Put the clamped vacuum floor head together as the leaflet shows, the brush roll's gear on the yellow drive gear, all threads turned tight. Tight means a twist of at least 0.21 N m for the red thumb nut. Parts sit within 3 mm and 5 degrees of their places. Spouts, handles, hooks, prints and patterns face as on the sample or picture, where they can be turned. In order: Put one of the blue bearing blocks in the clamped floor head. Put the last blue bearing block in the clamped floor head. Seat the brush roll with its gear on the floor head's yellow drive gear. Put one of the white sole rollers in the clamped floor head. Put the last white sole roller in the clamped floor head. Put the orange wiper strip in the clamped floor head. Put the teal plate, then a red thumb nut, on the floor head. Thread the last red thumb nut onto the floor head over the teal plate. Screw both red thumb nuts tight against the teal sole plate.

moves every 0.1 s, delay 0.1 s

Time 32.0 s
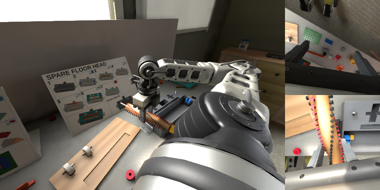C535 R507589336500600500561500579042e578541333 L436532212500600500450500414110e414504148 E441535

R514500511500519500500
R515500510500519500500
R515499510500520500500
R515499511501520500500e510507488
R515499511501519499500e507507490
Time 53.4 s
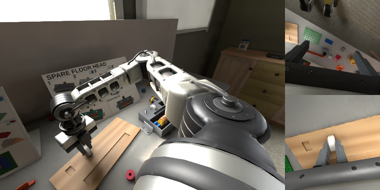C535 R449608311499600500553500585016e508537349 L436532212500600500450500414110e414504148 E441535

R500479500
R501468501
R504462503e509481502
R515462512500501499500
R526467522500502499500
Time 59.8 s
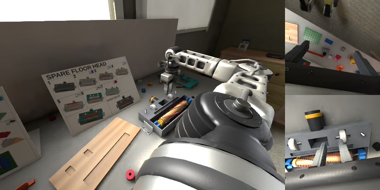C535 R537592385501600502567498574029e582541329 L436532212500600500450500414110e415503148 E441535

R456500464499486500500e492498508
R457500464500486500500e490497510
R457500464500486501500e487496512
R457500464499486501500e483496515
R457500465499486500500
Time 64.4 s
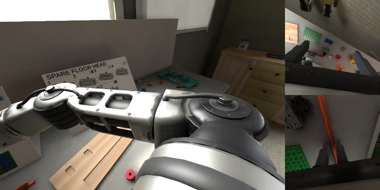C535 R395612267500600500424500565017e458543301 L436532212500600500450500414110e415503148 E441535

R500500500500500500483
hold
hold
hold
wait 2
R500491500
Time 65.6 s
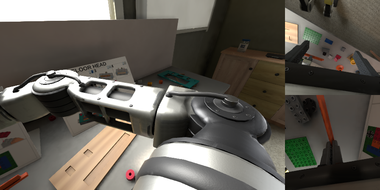C535 R397597268500600500424500565003e459536304 L436532212500600500450500414110e415503148 E441535

R538478529
R543489531500501499500
R546497533500501499500
R546500534500501499500e539492542
R546501534500502499500e542495539
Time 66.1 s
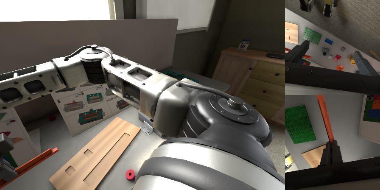C535 R420589286499600500425499566003e477528331 L436532212500600500450500414110e415503148 E441535

R546500533e544497535
R546501533500501499500
R546501534500501499500
R546501534500501499500
R546500534500501499500
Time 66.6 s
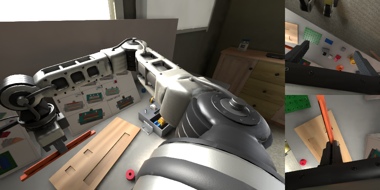C535 R442589302499600500426499568003e496527345 L436532212500600500450500414110e415503148 E441535

R546500534
R545500533500501500500
R545501533500502500500
R545500533
R546500533500501499500
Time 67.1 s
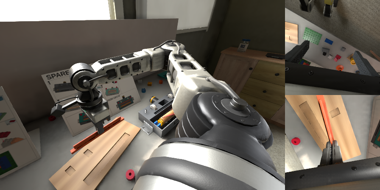C535 R466589320499600500428499569003e527530352 L436532212500600500450500414110e415503148 E441535

R545500533500501499500
R545500534
R545500534500501499500
R546500533500502499500
R545500533
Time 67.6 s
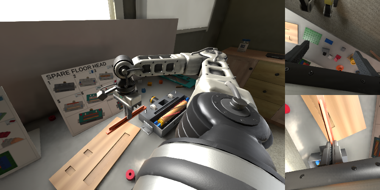C535 R492589339500600499430500571003e564536343 L436532212500600500450500414110e415503148 E441535

R545500533501501500500e540511472
R545500534501501500500e535513472
R545500533
R545500533500501500500
R545500533500501499500
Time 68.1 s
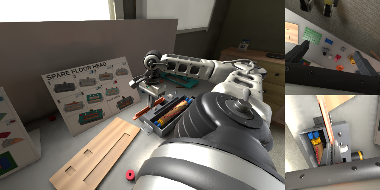C535 R514589355499600500431500572003e580541332 L436532212500600500450500414110e415503148 E441535

R544500533500501499500
R540503530e510504487
R534506525501501500500e507506490
R523512517
R513517510
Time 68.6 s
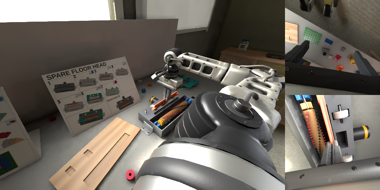C535 R535592371500600500432500573003e588543322 L436532212500600500450500414110e414503148 E441535

R506515505
R502511502
R500507500
R499504499
R499502499
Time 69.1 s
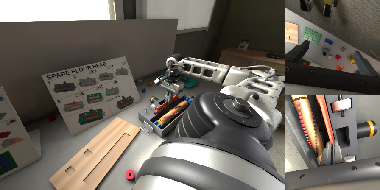C535 R537597373500600500432500573003e588542322 L436532212500600500450500414110e415503148 E441535

hold
R500500500
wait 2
R500501500500501500500
R500502501
R500503501
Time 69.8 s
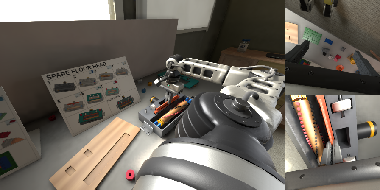C535 R537598373500600500433500574003e588542322 L436532212500600500450500414110e415503148 E441535

R500504500
R500505500
R500505500
R500505500
R500505500
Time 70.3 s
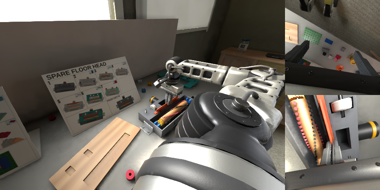C535 R537600373500600500433500574003e588542322 L436532212500600500450500414110e415503148 E441535

hold
R500501500
hold
hold
R500501500500500500512
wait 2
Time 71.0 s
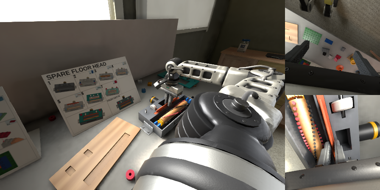C535 R537601373500600500433500574015e588542322 L436532212500600500450500414110e415503148 E441535

hold
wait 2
R500490500 L497503496500499500500
R500479500e500501500 L492508490500497500500
R497469498500501500500e499502501 L484515480500494500500
R491465495500504500500e497501504 L478521472500492500500
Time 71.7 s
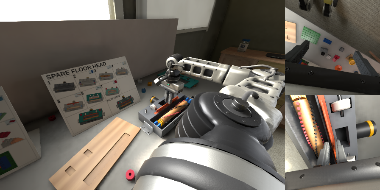C535 R537595373500600500433500574015e588542322 L433534209500600500452500412110e415505146 E441535

R476471488500509500500e493498510 L474525467500491500500
R462481481499515500500e488495516 L471528464500490500500
R455491478499518500500e483495520 L470529463499489500500
R454496477500518500500e479496522 L470528463499489500500
R456500477500517500500 L470528464500489501500
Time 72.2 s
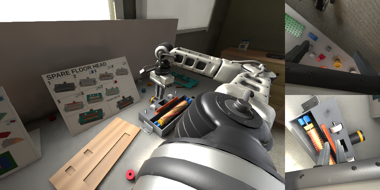C535 R520584364500600500451500587015e584541328 L419548191501600500469500405110e423523128 E441535

R460500479500516500500 L470528464500489501500
R467500483500514500500 L472526465500490501500
R474500487500511500500 L474524468499491500500
R483500492499507500500 L478520473499492500500
R490500495499504500500 L482516479500494501500
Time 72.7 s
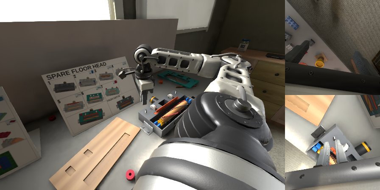C535 R503584355501600500474500597015e573538338 L405562172501600500487500401110e437537117 E441535

R495501498500502501500 L488511487500496501500e507509498
L493506492e503505498
L497502497e501502500
R501499500500500500500
hold
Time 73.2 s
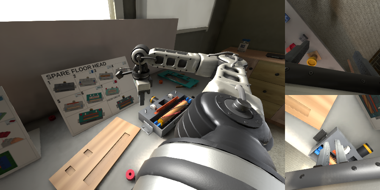C535 R501584354500600500476500597015e571537339 L400566167500600500492500400110e441540115 E441535

R500500500 L500500500500499500500
hold
hold
hold
B499500497
B499500492
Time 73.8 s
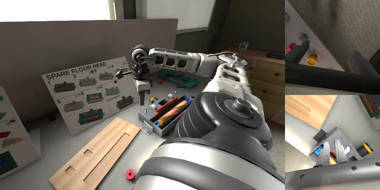C535 R501584354500600500477500597015e571537339 L400566167500600500493500400110e441540115 E441535

B500500486
B500500481
B500500475
R501500500 L500500500 B500500470
B500500464
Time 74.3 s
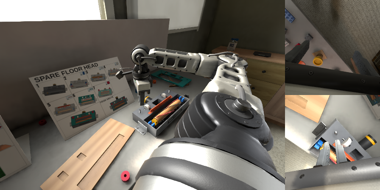C535 R501584354500600500477500597015e571537339 L400566167500600500493500400110e441540115 E441535

L499500501 B500500459
R501500500 B500500454
B500500450
B500500445
B500500440
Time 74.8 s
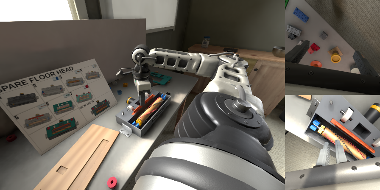C535 R501584354500600500477500597015e569537340 L400566167500600500493500400110e443540113 E441535

L500500500500501500500 B500500436
B500500432
B500500429
L500500501 B500500426
B500500423
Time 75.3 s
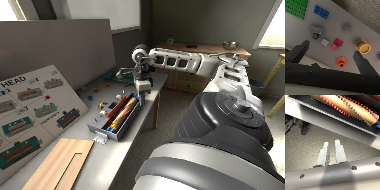C535 R501584354500600500477500597015e568537341 L400566167501600500492500400110e443540113 E441535

R501500500 B500500420
B500500418
B500500416
B500500414
B500500413
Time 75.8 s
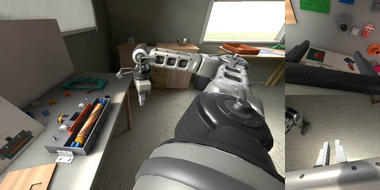C535 R501584354500600500477500597015e568537341 L400566167501600500492500400110e444539113 E441535

B500500413
B500500412
B500500412
B500500412
B500500413
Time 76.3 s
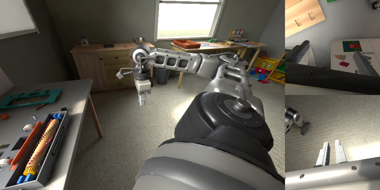C535 R501584354500600500477500597015e568537341 L400566167501600500492500400110e444539113 E441535

B500500414
B500500416
B500500417
B500500419
B500500422
